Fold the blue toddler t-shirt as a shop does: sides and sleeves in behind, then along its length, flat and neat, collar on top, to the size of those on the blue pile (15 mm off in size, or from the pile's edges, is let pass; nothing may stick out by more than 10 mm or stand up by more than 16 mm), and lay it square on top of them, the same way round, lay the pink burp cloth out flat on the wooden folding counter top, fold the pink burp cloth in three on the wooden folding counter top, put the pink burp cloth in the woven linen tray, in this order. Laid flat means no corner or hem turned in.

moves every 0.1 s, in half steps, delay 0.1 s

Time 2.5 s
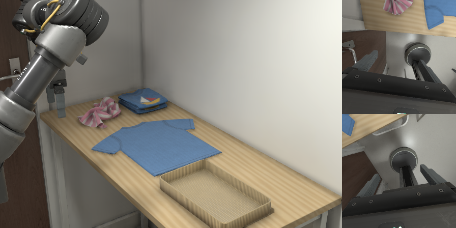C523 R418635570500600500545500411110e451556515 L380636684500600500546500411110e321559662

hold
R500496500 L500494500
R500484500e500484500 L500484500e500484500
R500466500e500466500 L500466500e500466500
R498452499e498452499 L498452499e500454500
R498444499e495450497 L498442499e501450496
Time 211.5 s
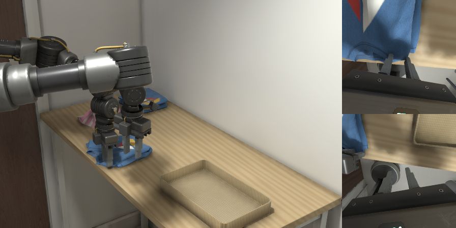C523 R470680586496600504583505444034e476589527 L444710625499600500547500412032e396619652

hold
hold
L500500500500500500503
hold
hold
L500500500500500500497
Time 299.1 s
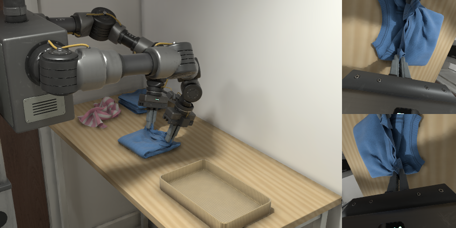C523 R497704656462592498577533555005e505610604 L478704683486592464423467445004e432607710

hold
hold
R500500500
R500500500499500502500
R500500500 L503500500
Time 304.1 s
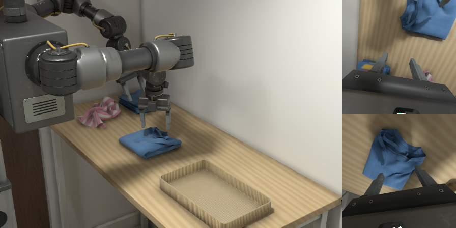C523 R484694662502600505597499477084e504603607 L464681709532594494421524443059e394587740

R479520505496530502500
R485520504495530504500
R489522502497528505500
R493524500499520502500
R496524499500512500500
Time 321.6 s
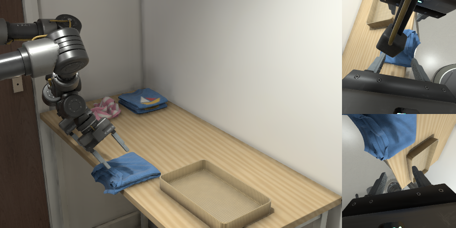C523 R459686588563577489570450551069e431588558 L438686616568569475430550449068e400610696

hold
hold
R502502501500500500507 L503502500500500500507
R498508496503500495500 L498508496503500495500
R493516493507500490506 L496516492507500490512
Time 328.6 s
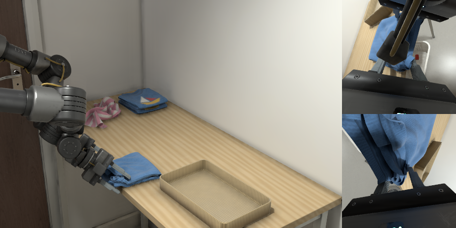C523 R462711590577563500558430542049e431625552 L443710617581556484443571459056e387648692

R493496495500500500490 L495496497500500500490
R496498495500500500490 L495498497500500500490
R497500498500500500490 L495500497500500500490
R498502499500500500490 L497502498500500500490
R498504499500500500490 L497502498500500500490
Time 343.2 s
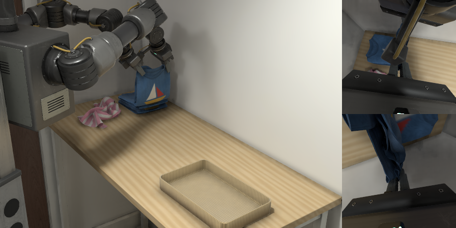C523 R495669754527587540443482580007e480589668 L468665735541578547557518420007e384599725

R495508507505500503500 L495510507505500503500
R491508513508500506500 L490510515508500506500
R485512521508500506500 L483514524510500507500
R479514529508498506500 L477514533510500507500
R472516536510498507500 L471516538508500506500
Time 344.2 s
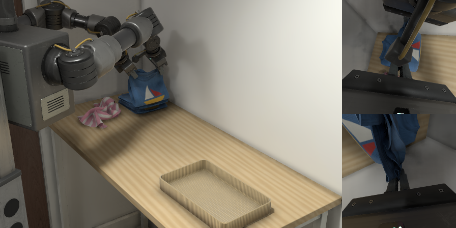C523 R486676767519584551445466576007e477599672 L458673749533575557555534423007e381602728

R483524524510500507500 L480528528510500507500
R483526524510500507500 L480530528510500507500
R484528523510498507500 L483530524508500506500
R485528521510498507500 L482530522508500506500
R486526520509500504500 L483528520510500507500
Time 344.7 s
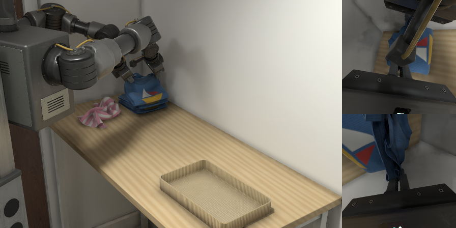C523 R481682773514581558447457573007e475606674 L453681756529572563553543427007e380606729

R486526520509500504500 L484530518510500507500
R487526518508500506500 L487530518509500504500
R490526515508500506500 L487530518509500504500
R488526516508500506500 L488530516508500506500
R488526516508500506500 L488528516507500505500
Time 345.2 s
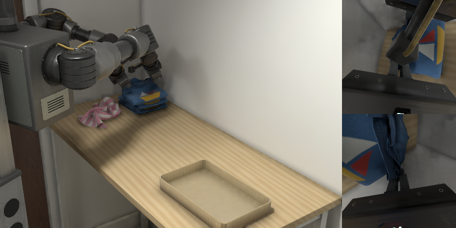C523 R478689778510577563450449570007e473614675 L450688761525568569550551430007e380611729

R490524515508500506500 L490528515507498505500
R489522512509500504500 L488526514507498505500e509512494
R492518511509500504500 L490522510508500506500e510510493
R494516508507500505500 L493516510508500506500
R497508505505500503500 L497510505
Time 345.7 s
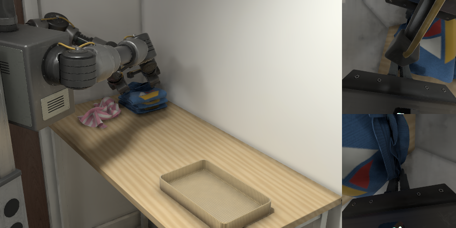C523 R476695781507573568452443566007e471622675 L447695764522565573548558434007e382616728

hold
hold
hold
hold
R506488492497500498500 L506486492497500498500
R512474484492500494500 L512470484492500494500
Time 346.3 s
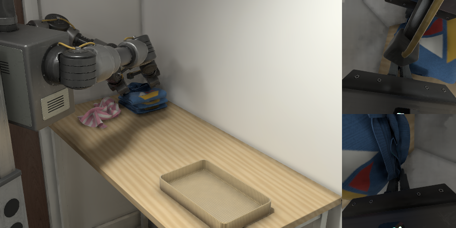C523 R475696781507572569453441566007e471623675 L447696765521565573547559435007e382617728

R518458478490500493500 L517454476489500492500
R518450474489498492500 L521446471490500493500
R524446470489498492500 L523442467490500493500
R525448469489500492500 L524444466489500492500
R524452466489500492500e514442490 L527446465487500491500e505460496
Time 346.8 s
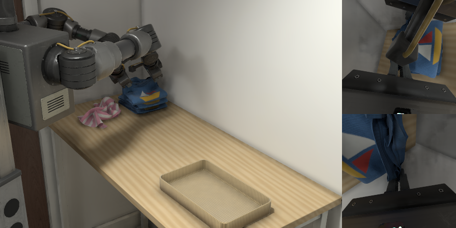C523 R480686776511577563449450570007e476612673 L451685758525569568551550430007e382610728

R524454466487500491500 L528450464487500491500
R525456464485500490500 L528452461487500491500
R525458464485500490500 L529454459485500490500
R525462464485500490500 L530458458485500490500
R524468466484500491500 L528464461485500490500
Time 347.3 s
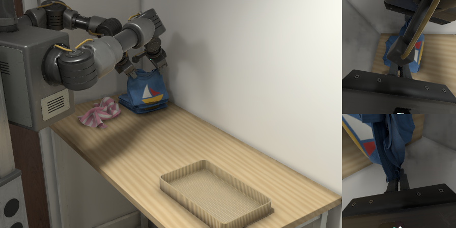C523 R486674767518582554446463575007e479598670 L458672749531574559554537425007e383602727

R525474469487500491500 L527472462487500491500
R522478472490500493500 L525478469490500493500
R521482473490500493500 L524480470492500494500
R521482473492500494500 L524482470492500494500
R517488476492500494500 L521486473492500494500
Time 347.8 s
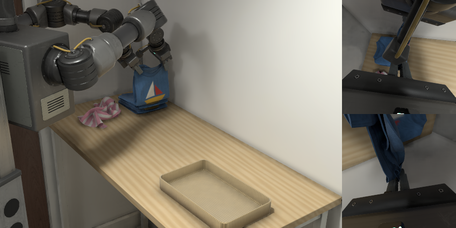C523 R493668759524586545443474578007e480591668 L465665740537577552557525422007e385598725

R516492477492500494500 L519492477492500494500
R516500482493500495500 L518498478493500495500
R513504485495500497500 L514504480
R511508488 L512508484498500499500
R507510490497500498500 L508510489498500499500
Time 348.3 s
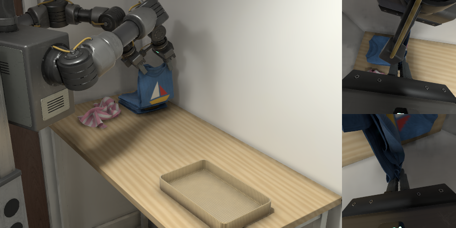C523 R497666754527587540442481580007e482588667 L470663734540579547558519420007e387599722

R502512494498500499500 L503512495
R497512500500500500500 L500512500
R497512505502500501500 L498512503503500500500e501498498
R497512505503500502500 L497512505e503498500
R494510508505500503500 L493512507505500503500e500504500
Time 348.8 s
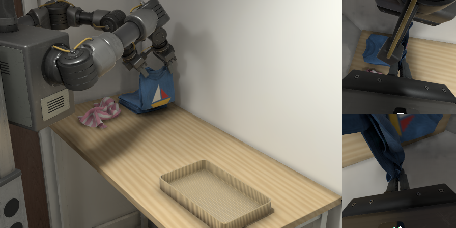C523 R497669753527588540442482580007e482590667 L471666733540579547558518420007e388600721

R491512513507500505500 L488514514505500506500e499510502
R485512521508500506500 L482514522508500506500e497508505
R478514528508500506500 L478514531510500507500e493504507
R474512533510500507500 L473514538510500507500e489504512
R473514535510500507500 L471514538508500506500e487502515
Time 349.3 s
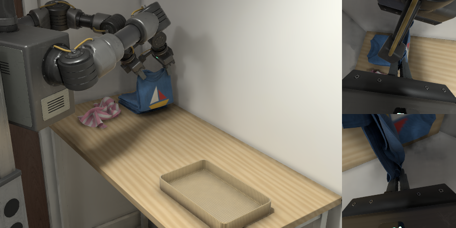C523 R495673757524586545444475579007e482593667 L468670737537577552557526422007e388601722

R475516531510500507500 L472514536508500506500e487506515
R476516530509500504500 L475516531510500507500e491506509
R480518525508500506500 L478520528510500507500
R481518523510500507500 L480522525510500507500
R482522522510500507500 L481524523510500507500
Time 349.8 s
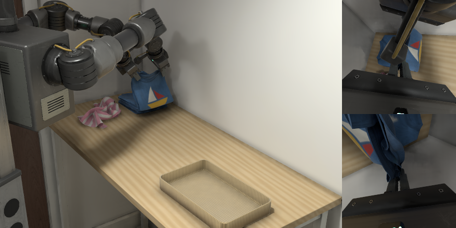C523 R488677765519584551445465576007e479600670 L461674746532575558555535424007e385603725

R483524520510500507500 L481526523510500507500
R485524521511498505500 L482528522508500506500
R486526520511498505500 L482528522508500506500
R484526518508500506500 L483530520510500507500
R484528518508500506500 L483532520510500507500
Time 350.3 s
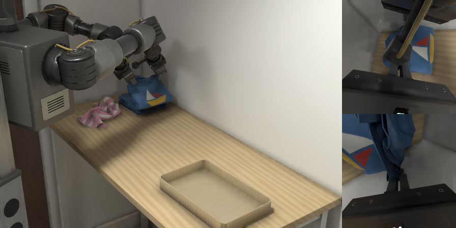C523 R484683771514580559447456573007e479607671 L457681752528572563552544427007e384607726

R483528520510500507500 L483534520510500507500
R483532520510500507500 L482534522511500505500
R483534520510500507500 L483538520510500507500
R483534520510500507500 L483538520510500507500
R487530518511500505500 L486534517508500506500
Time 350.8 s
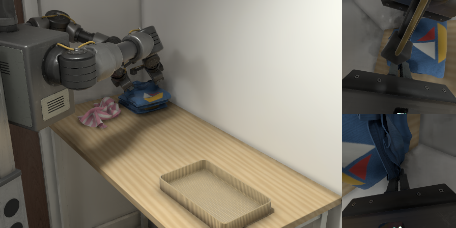C523 R480691776510576564450448569007e477616673 L452690757524568570549553431007e384613726

R491524513511500505500 L488526514508500506500
R494512508 L494514508
R499504502503500502500 L498506503503500502500
hold
hold
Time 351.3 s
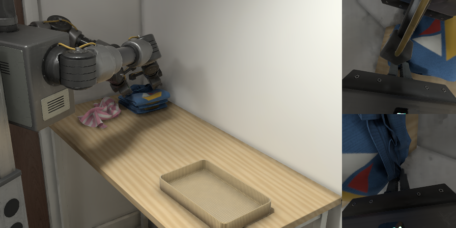C523 R478696779507572569453442566007e475622673 L450696760521565573547559434007e385618725

hold
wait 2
R499500502
hold
hold
L500500500
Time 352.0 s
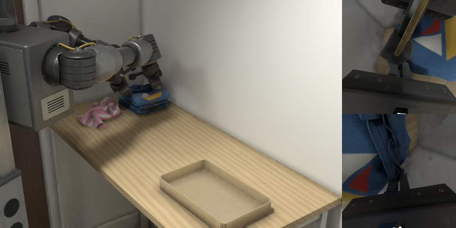C523 R478696779507572569453442566007e475622673 L450696760521565573547559434007e385618725

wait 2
R498500503 L499500502
R497500505 L497500505e501494498
R495500507 L495500507
R495500507500500500509 L497500505500500500508
R495498507502500501500 L495500504
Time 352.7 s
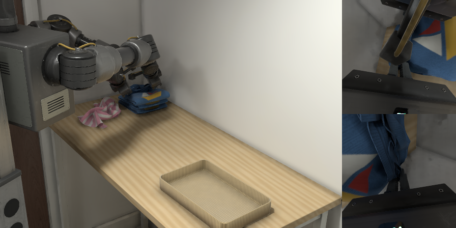C523 R477696780507572569453442566007e474622673 L450696761522565573547559434007e385617725

R497496505502500501516 L494496505502500501516
R497494508502500501500 L494494508
R494492508502500501505 L494494508502500501505
R493492510 L493492510
R490494510502500501505 L490492510502500501505
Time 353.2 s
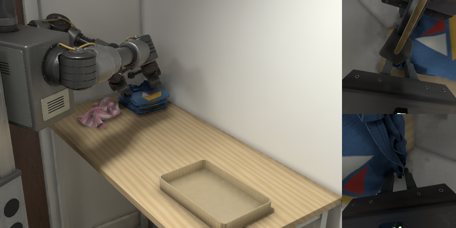C523 R476695781506572569453441565028e472623674 L448695763521564574547560435028e384616726

R489494512503500502500 L491494513503500502500
R490496515503500502504 L490494515505500503503
R488496516503500502500 L488494516507500505500
R486496520503500502500 L487494518507500505500
R485494521503500502500 L486496520507500505500
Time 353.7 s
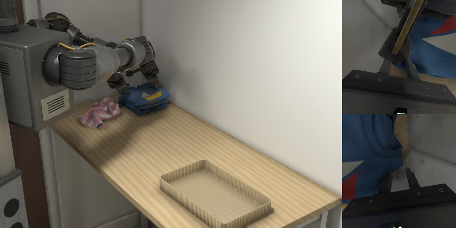C523 R473694785505570571454438564037e468624676 L446693767519562576545563437036e383615727

R486496520503500502500 L486496520507498505500
R486498520503500502500 L486496517507500505500
R487500518503500502500 L488496516505500503503
R490502517503502502500e444526510 L487496518505500503500
R487498518504500501500e447530506 L487496518507500505500
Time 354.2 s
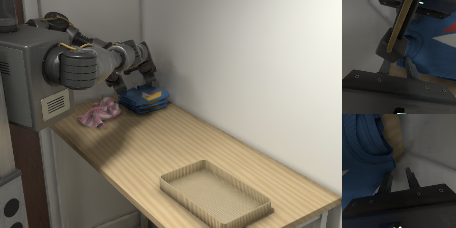C523 R470693790503568573456435562037e457629679 L442692771517559579543568440039e382615728

R486492517504500501500e462528502 L488498514507500505500
R490492510503500502500e481518499 L493496510508500503500
R497496505
hold
hold
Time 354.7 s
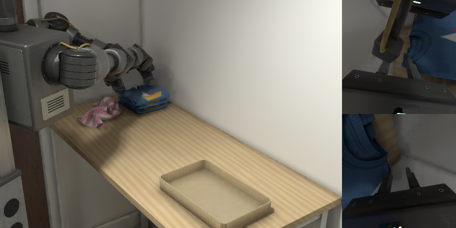C523 R468692793502567574457434561037e449634679 L440692774515555582541572444039e382615728

hold
hold
R504490501503500500500e508486503 L498488499
R503480500503500502500e517470504 L498476499502500501500
R498468499e539454501 L500464500503500502500
